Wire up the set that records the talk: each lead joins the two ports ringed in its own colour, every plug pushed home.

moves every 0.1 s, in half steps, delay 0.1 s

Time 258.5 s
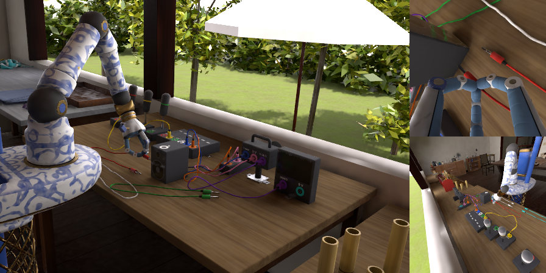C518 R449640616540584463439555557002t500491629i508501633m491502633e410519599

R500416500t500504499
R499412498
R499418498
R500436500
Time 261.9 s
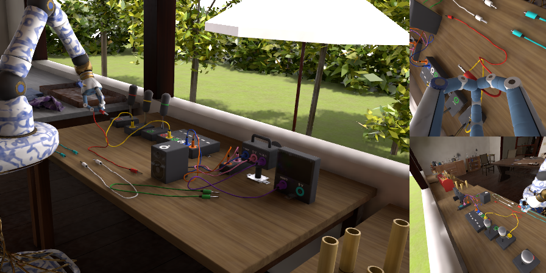C518 R391615680540584462439555557001t500491630i508501634m491502634e348506649

hold
hold
hold
hold
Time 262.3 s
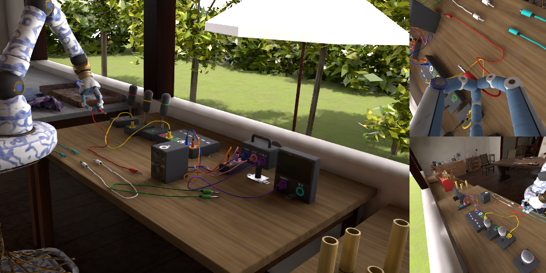C518 R390616681540584462439555557001t500491630i508501634m491502634e347506649

R499498503
R502488512503500501500
R503480528505502502500
R504482546514504504500
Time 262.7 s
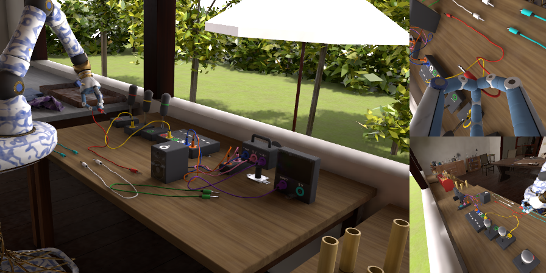C518 R391614683539584464439554558001t500491630i508501634m491502634e347506649

R506490558522504507500
R509498568532508510500
R510504574540510515500
R508508579547512520500
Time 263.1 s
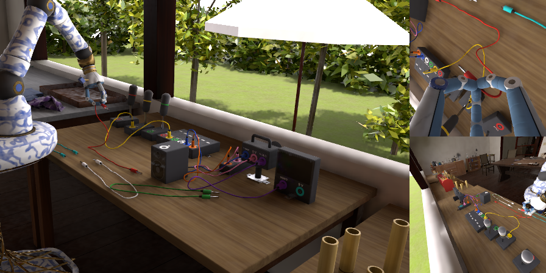C518 R392613697532592479439537570001t500491630i508501634m491502634e350507649

R508508579552516525500
R510508578554516528500
R513510579555516530500
R512510578554516533500
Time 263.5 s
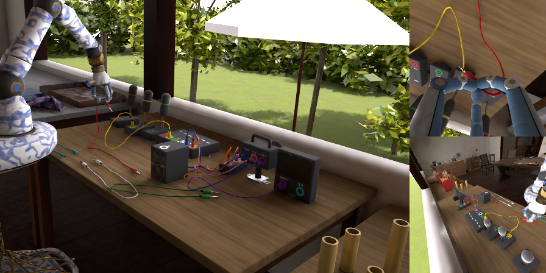C518 R393615716513598512445497584001t500491630i508501634m491502634e360508646

R510510578551516536500
R511512580549516537500
R511514580548514538500
R510516578541512535500
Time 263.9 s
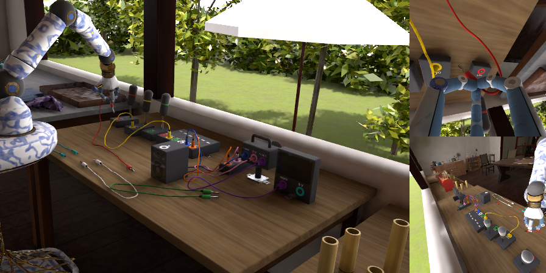C518 R394617735491588547463454580001t500491630i508501634m491502634e379518643

R511518576535510531500
R509524568528506526500
R507530555519504519500
R503536539510502510500
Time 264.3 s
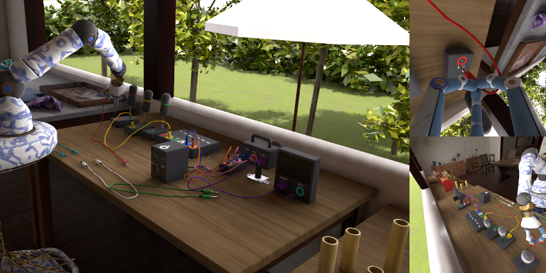C518 R396621752477572565481431570001t500491630i508501634m491502634e393536644

R499534523
R498520510503500501500
hold
R499502498
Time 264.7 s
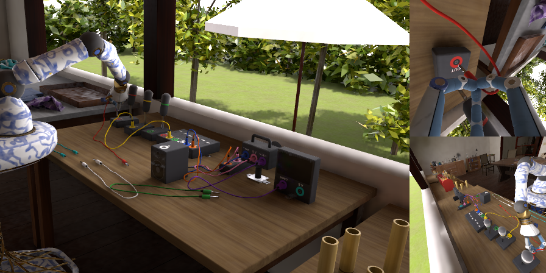C518 R396626756475569568483428567001t500491630i508501634m491502634e395541646

hold
hold
hold
R500502500504500500500
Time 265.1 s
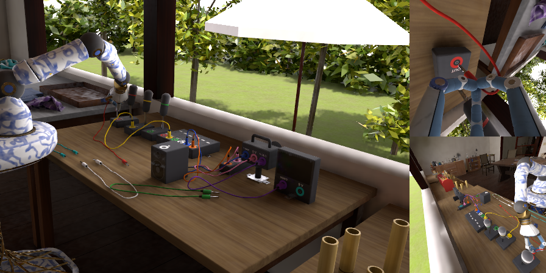C518 R396627756475569568483428567001t500491630i508501634m491502634e396541646

R500504500508500502500
hold
hold
hold
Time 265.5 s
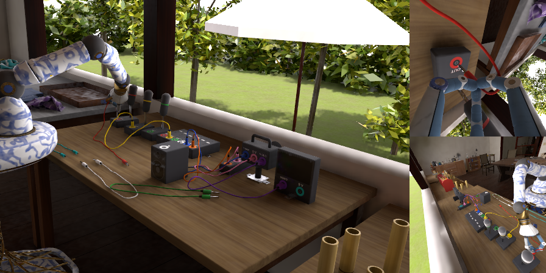C518 R396627756474566570484425565001t500491630i508501634m491502634e398543644

hold
hold
R499506498
R501510497
R501510497
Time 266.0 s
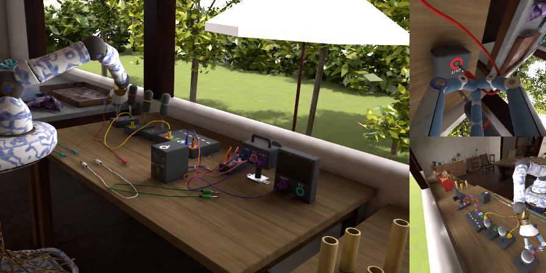C518 R396628756474566570484425565001t500491630i508501634m491502634e398544644

R499510498
R500508500
R502506504
R502504504
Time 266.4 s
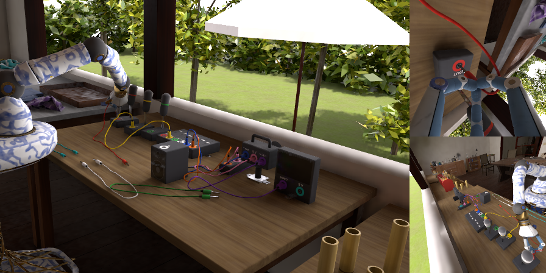C518 R396630756474566570484425564001t500491630i508501634m491502634e399546644

R500504504
R499506503
R499508498
R500510496
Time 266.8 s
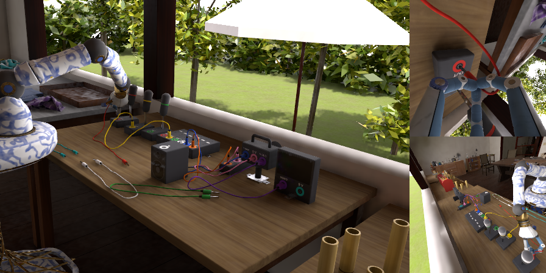C518 R396632757474566570484425565001t500491631i508501634m491502634e399547645

R499510498
R500508500
hold
hold
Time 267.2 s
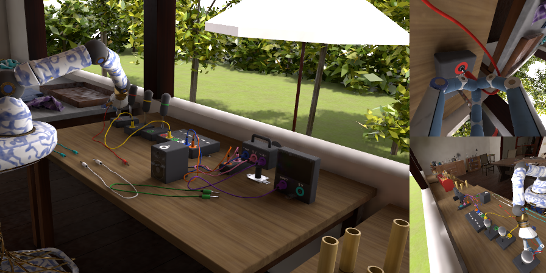C518 R396633756474566570484425564001t500491631i508501634m491502634e399548645

hold
R497502499494500497500
R498504501486500494500
R499504503478500493500
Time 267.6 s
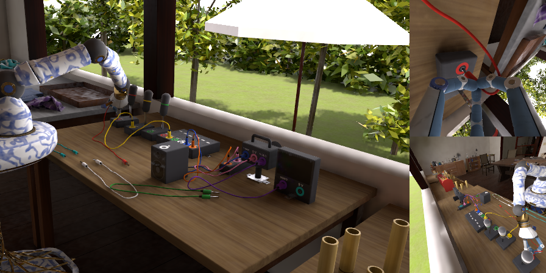C518 R396633756476570567482429568001t500491630i508502634m492502634e396545648

R500504504476500493500
R498504505475500491500
R497506504474502489500
R499508503477502492500
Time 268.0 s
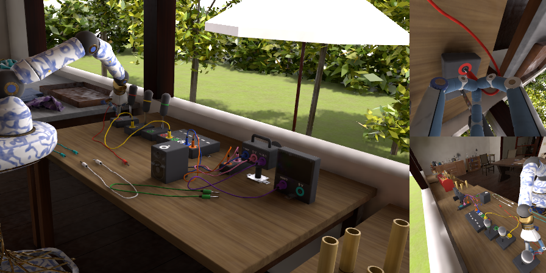C518 R396635757481582553478443580001t500492631i508502634m492502634e385540658

R499508503486500494500
R500516500492500498500
R500524500
R498532501
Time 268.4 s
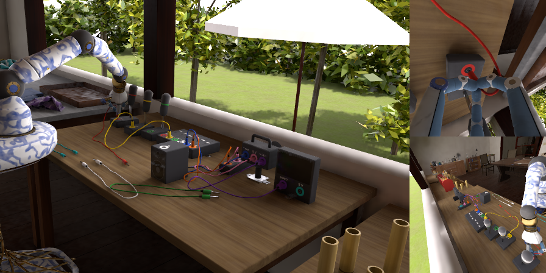C518 R396636757483586548477449583002t500492630i509502634m491503634e382541662

R497538499
R498542501m515494490
R498536501
R498542501
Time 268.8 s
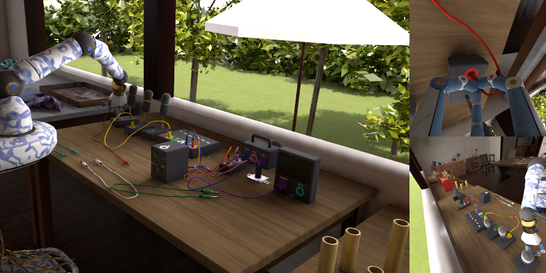C518 R396639757483586548477449583002t500493629i509503633m491504633e383543663

R496546502
R496546502
Rt500502500i484492492m514492493
R497534504t500499502i488494496m511494496
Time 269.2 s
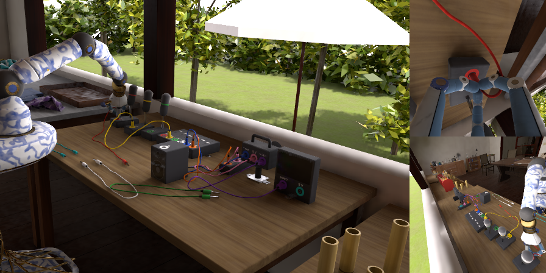C518 R396640757484586549477449583002t500494628i509505631m491505631e383543663

R497522504t500498503i490495498m509495498
R497514504
R496506502t500500501i489495496m510495496
R496506502i488495495m511495495
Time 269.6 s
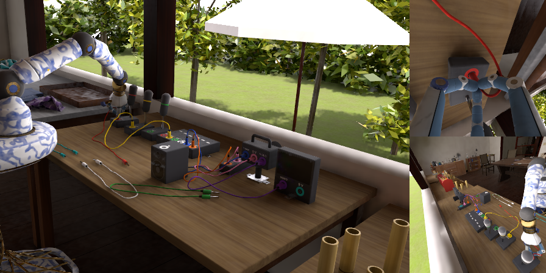C518 R396639757483586548477450583002t500492630i509503633m491503633e382542662

Rt500502499i488495493m512495493
Ri487495492
Rt500503498m513495492
Rt500504497i486494490m514495491
R498502501t500503498i487495492m512495492
R498496501500500500500t500502499i489496494m511496494
R500490500t500501500m510497495
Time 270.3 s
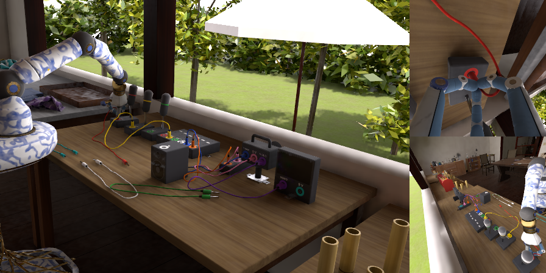C518 R396639757483586547477450583002t500491631i508502634m491502634e382542662

R502488499t500501500i490498495m509498495
R502490499i491498495
Rm509499495
Rt500501499i491499495m508499495
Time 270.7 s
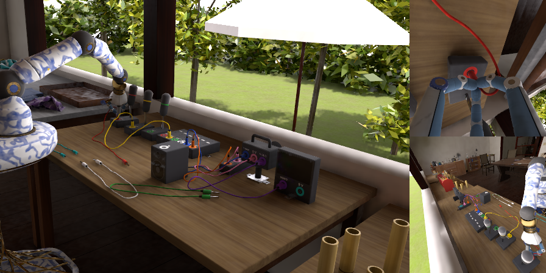C518 R396637757483586547477450583002t500491632i508501635m492501635e382541662

R500498500
hold
Ri492499495
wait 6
Rt500501499i493499495m506500496
Rt500498500i498502497m502502497
Rt500495501i503505498m497505498
Rt500494501i506507498m494506498
Ri506507499m494506500
Ri505506499m496503500
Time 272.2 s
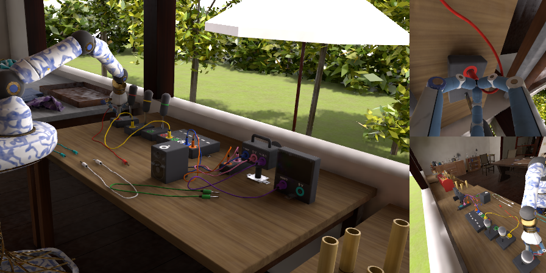C518 R396637757483586548477450583011t500485633i511505633m489506632e382541662

Ri504504500
Ri503503500
R500492496t500495500i506505500m496502500
R501476486t500494500i507505500m495503500
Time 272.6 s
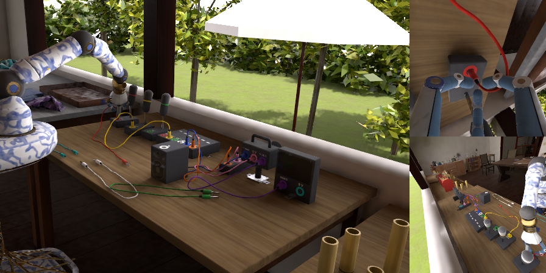C518 R396637756483586547477450583018t500484633i515509632m486508632e382540661

R508464468497500499500i507505501
R514460442494498497500t500498500i504502501
R519466417489496492500i499498501
R524478396484496488500i497497500
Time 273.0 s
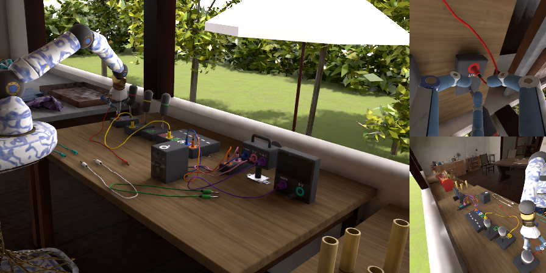C518 R399629747485588545475453584030t500478633i522514632m481511632e381529654

R526490384479494486500
R529496376474492485500
R528498374470492482500
R527500372467492481500
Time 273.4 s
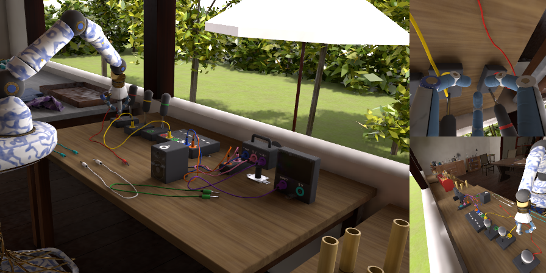C518 R405627720494595530466470589028t500478633i519511632m481511632e376517644

R526500375466492482500
R528500374463490481500
R528500374461490482500
R529500376461490482500
